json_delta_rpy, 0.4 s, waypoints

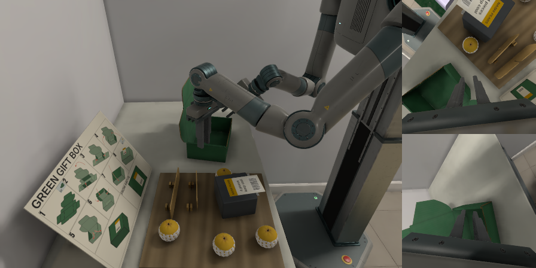R 511 -114 118, 60 -27 -75, -59 50 -64, 22. L 622 125 128, 1 0 -100, 63 78 0, 26. Base. Camera 635 897 689, 0 -83 -56, -100 1 -1

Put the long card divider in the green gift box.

{"right": {"position": {"x": -0.2, "y": 0.8, "z": 0.1}}, "left": {"position": {"x": 43.0, "y": 95.5, "z": -5.1}, "rotation": {"roll": -0.1, "pitch": 0.0, "yaw": -30.9}}, "base": {"forward": 0.0, "left": -0.1, "turn_left": 0.0}}
